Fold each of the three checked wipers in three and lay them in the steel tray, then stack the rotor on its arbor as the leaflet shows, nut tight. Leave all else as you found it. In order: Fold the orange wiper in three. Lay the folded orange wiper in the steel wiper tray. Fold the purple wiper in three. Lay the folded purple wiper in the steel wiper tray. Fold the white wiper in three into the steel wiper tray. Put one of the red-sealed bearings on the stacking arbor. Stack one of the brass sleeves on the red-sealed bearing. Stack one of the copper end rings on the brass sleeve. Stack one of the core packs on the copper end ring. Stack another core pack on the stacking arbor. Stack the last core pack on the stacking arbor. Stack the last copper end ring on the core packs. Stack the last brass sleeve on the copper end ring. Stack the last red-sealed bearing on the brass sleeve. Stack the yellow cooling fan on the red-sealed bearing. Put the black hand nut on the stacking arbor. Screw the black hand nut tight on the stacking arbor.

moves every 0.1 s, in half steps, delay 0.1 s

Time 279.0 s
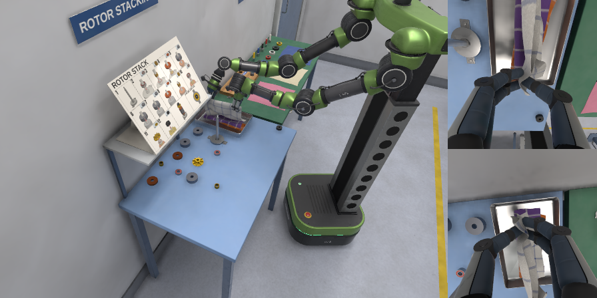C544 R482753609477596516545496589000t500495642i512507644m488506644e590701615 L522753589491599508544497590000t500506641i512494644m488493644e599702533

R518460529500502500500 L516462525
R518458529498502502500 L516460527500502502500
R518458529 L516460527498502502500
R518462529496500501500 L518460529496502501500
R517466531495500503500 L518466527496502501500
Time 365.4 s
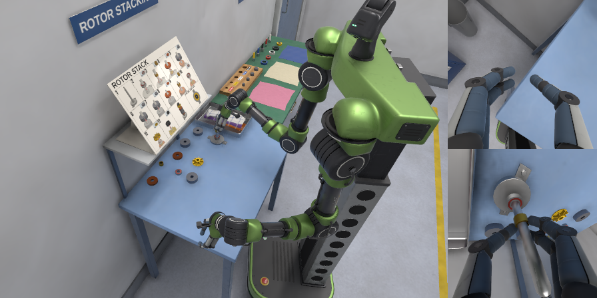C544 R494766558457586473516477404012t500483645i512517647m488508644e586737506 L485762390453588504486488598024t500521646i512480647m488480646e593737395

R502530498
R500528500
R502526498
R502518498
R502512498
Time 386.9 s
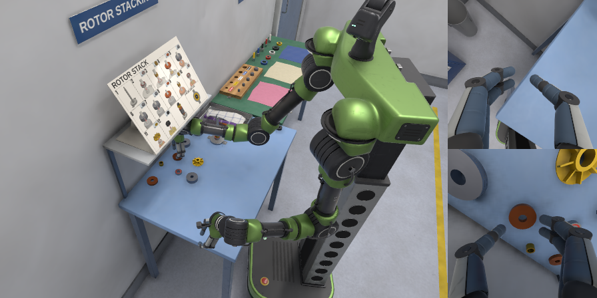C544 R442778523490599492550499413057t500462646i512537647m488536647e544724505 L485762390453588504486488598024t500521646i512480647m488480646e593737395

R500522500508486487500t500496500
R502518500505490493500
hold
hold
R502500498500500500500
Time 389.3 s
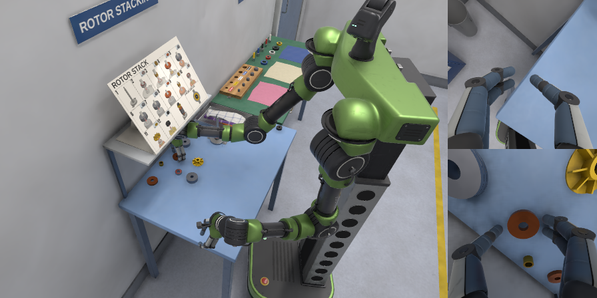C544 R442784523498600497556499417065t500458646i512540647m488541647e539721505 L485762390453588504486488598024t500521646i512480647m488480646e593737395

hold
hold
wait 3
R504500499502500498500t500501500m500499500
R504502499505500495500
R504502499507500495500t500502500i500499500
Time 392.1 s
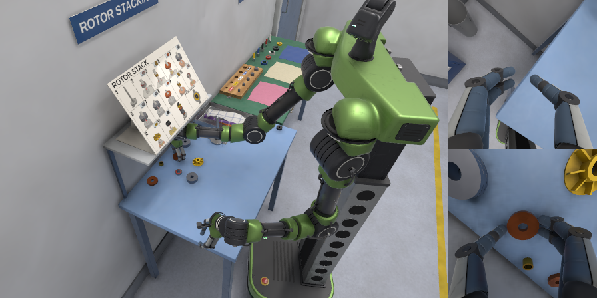C544 R442784523500600500556500417050t500466645i512534646m488533646e538720504 L485762390453588504486488598024t500521646i512480647m488480646e593737395

hold
R502500500t500514497i500487498m500488498
R502502500t500516496i500485497m500486497
hold
hold
hold
R502500500
hold
R502502500
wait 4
R502498500
R502496500
R502494500
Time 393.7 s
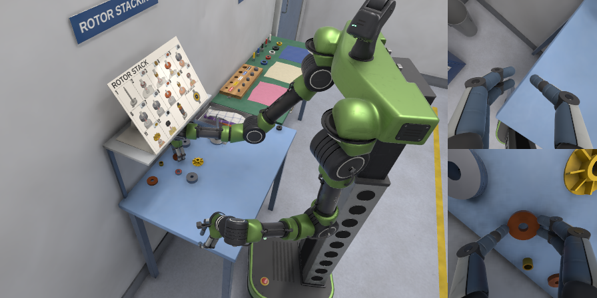C544 R442784523501600500556499417045t500469644i512532646m488531646e538720504 L485762390453588504486488598024t500521646i512480647m488480646e593737395

R502490500
R502488500
R502484500
R502486500t500513497i500487498m500488498
R502482500
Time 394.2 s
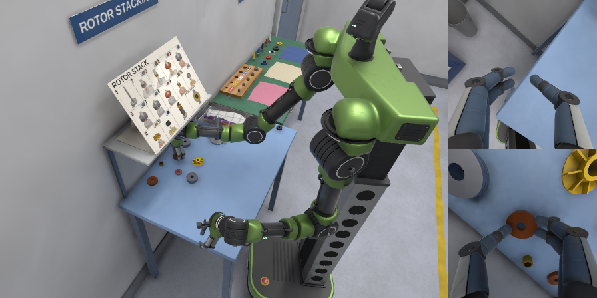C544 R443783523500600500556500417037t500474644i512528646m488527645e538721504 L485762390453588504486488598024t500521646i512480647m488480646e593737395

R502478500t500515496i500488498m500489498
R502480500
R502482500
R502484500
hold
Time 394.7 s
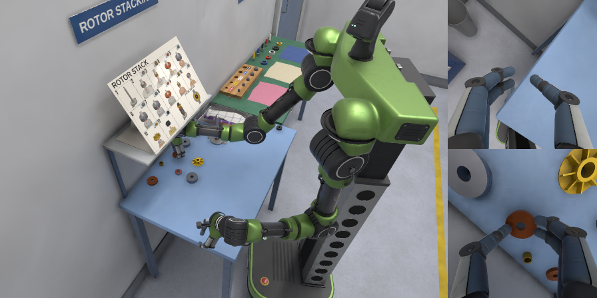C544 R442780523500600500556500417037t500473644i512527646m488526646e539721504 L485762390453588504486488598024t500521646i512480647m488480646e593737395

hold
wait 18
R504498501
R506496501
R514496504502500502500
R519496507502502502500
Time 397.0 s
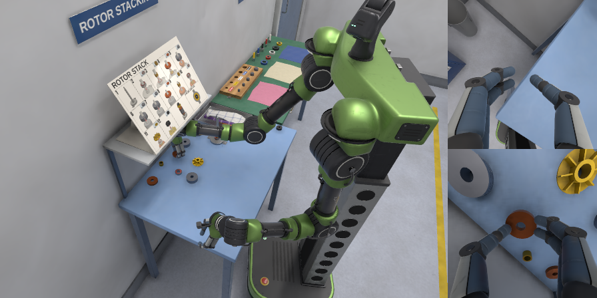C544 R443779523500600500556499417037t500473644i512528646m488526646e539721504 L484762390453588504486488598024t500521646i512480647m488480646e593737395

R527496510504502503500
R532494513505502505500
R542496515505502505500
R550494518507502507500
R558494517507502507500
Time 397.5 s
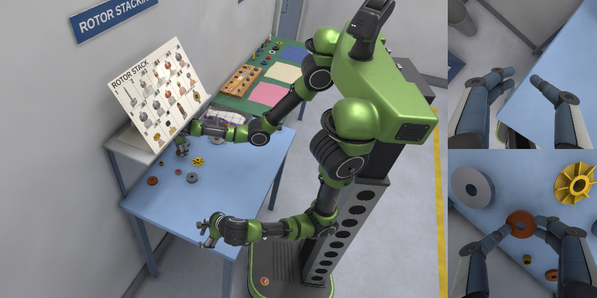C544 R448778525498600502555503417037t500473644i512528646m488526646e545725504 L484762390453588504486488598024t500521646i512480647m488480646e593737395

R564492518509504509500
R568492517509504507500
R570492517507504507500
R572492515505504505500
R573492513
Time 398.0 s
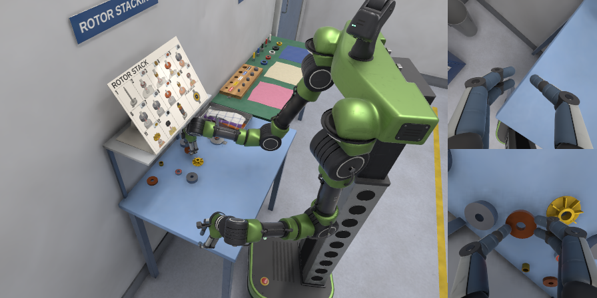C544 R460777529492599508553510416037t500473644i512528646m488526646e559732504 L485762390453588504486488598024t500521646i512480647m488480646e593737395

R575492512
R575492510500504500500
R576492508
R574490506
R570488505500502500500
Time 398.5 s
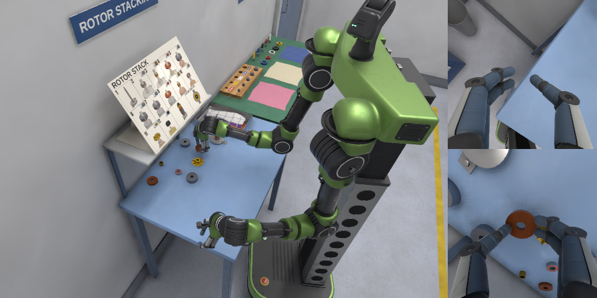C544 R474776532491599509551512415037t500473644i512528646m488526646e573736503 L485762390453588504486488598024t500521646i512480647m488480646e593737395

R568484505
R566478504
R566470504500502498500
R564460502
R562450502
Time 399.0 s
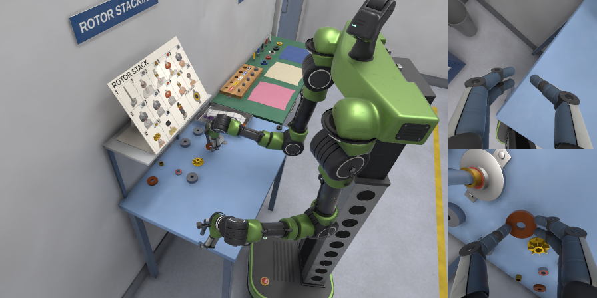C544 R488773533491599509550512414037t500473644i512528646m488526646e586737502 L485762390453588504486488598024t500521646i512480647m488480646e593737395

R556444503
R552442506500500500500
R543440511
R536438514
R532436517
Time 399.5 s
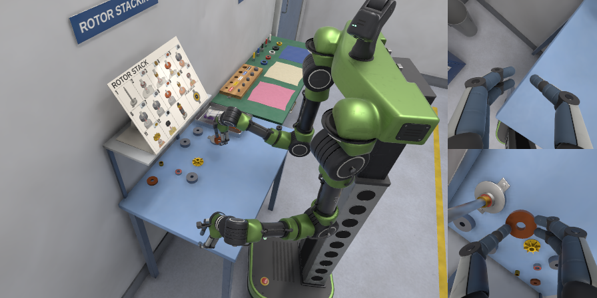C544 R499762534491599509550512414037t500473644i512528646m488526646e593737501 L485762390453588504486488598024t500521646i512480647m488480646e593737395

R527432518
R525430520
R523430522
R520432525
R518436529
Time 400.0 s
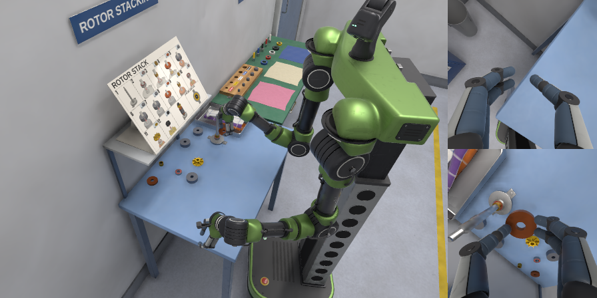C544 R504749538491599509550512414037t500473644i512528646m488526646e591737501 L485762390453588504486488598024t500521646i512480647m488480646e593737395

R510440538
R501442547
R490452553
R479462553
R474476551
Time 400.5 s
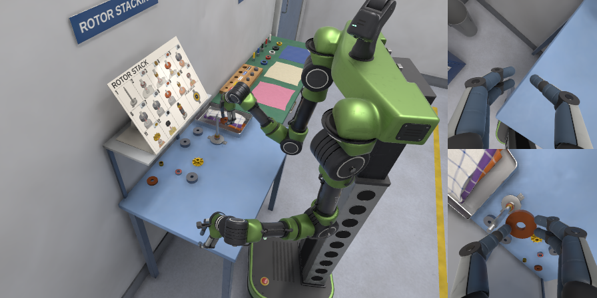C544 R505737546492599509550512414037t500473644i512528646m488526646e583737504 L485762390453588504486488598024t500521646i512480647m488480646e593737395

R471488544
R470494536
R471498530
R472498522
R477498519
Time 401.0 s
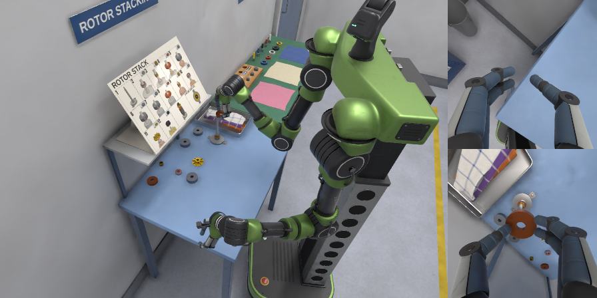C544 R499735554492599509550512414037t500473644i512528646m488526646e574735508 L485762390453588504486488598024t500521646i512480647m488480646e593737395

R482498513
R489498508
hold
hold
hold
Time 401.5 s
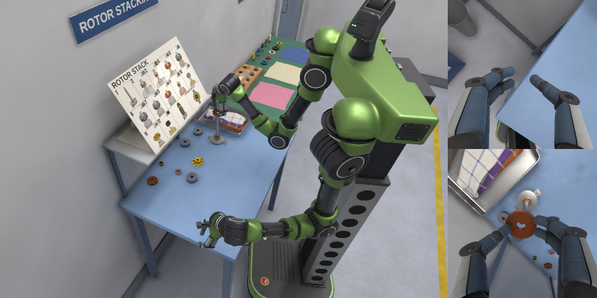C544 R495735557492599509550512414037t500473644i512528646m488526646e571735510 L484762390453588504486488598024t500521646i512480647m488480646e593737395

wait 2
R502502500
R502504500
R502506498500500502500
R502506498
R502508498
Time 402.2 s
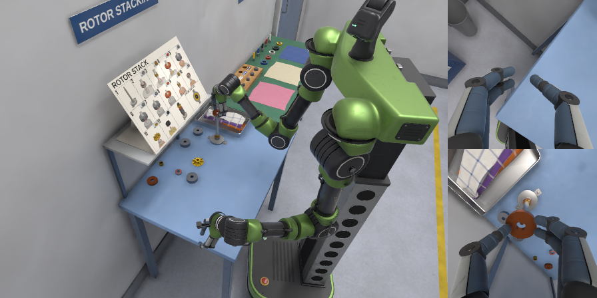C544 R495736557491599509550512414037t500473644i512528646m488526646e572735510 L485762390453588504486488598024t500521646i512480647m488480646e593737395

R502508500
R502510500
R502512498
R502512498
R502512498
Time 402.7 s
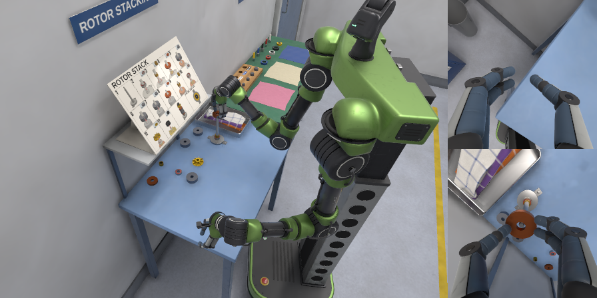C544 R495738557491599509550512414037t500473644i512528646m488526646e573735509 L485762390453588504486488598024t500521646i512480647m488480646e593737395

R502510500
R502510500
R502510500
R502510498
R502512498
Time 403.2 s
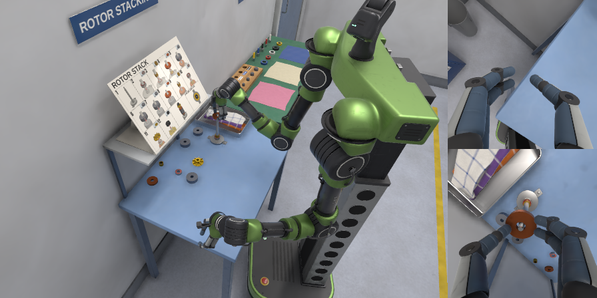C544 R495741557491599509550512414037t500473644i512528646m488526646e575735509 L485762390453588504486488598024t500521646i512480647m488480646e593737395

R502512498
R502512498
R502510498
R502510498
R502510500
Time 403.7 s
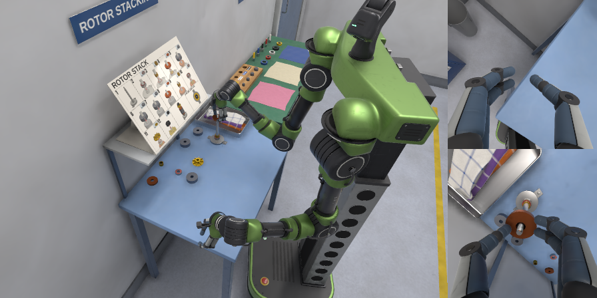C544 R495744557491599509550512414037t500473644i512528646m488526646e576736508 L485762390453588504486488598024t500521646i512480647m488480646e593737395

R502510500
R502510500
R502512500
R502512498
R502512498
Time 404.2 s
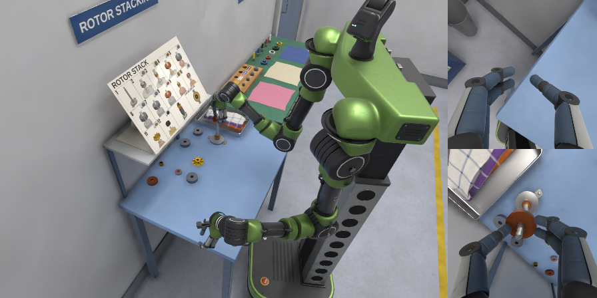C544 R495746557491599509550512414037t500473644i512528646m488526646e577736507 L485762390453588504486488598024t500521646i512480647m488480646e593737395

R502510498
R502510498
R502510500
R502512500
hold
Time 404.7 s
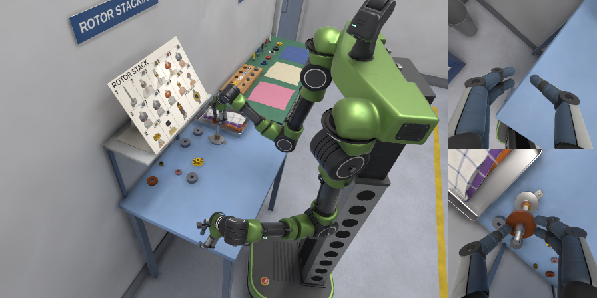C544 R495749557491599509550512414037t500473644i512528646m488526646e579736507 L485762390453588504486488598024t500521646i512480647m488480646e593737395

R502504498
hold
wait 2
R502500500
R502502500
R502504500
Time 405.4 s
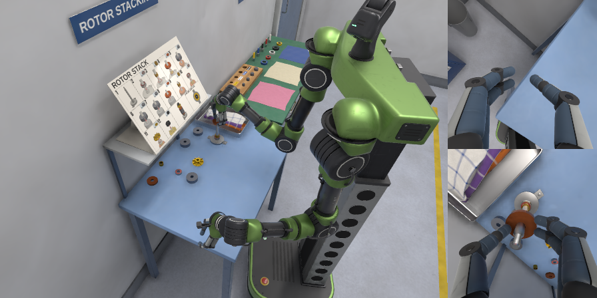C544 R495750557491599509550512414037t500473644i512528646m488526646e579736506 L485762390453588504486488598024t500521646i512480647m488480646e593737395

R502508500
R502510498
R502512498
R502512498
R502514498
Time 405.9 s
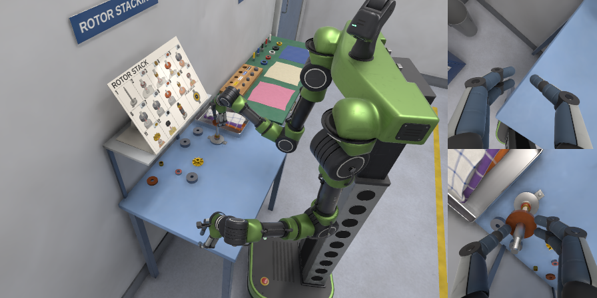C544 R495752557491599509550512414037t500473644i512528646m488526646e580737506 L485762390453588504486488598024t500521646i512480647m488480646e593737395

R502514500
R502514500
R502514500
R502512498
R502512498
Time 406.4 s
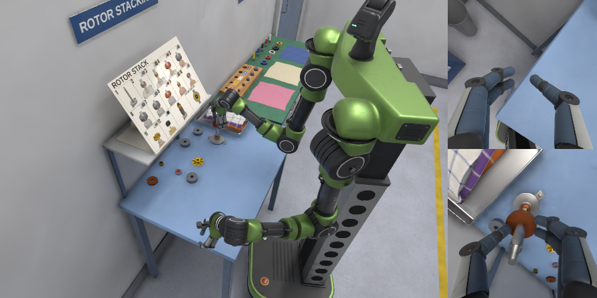C544 R495755557491599509550512414037t500473644i512528646m488526646e581737506 L485762390453588504486488598024t500521646i512480647m488480646e593737395

R502512498
R502514500
R502512500t500516495i500489498m500490498
R502510500
R502506498
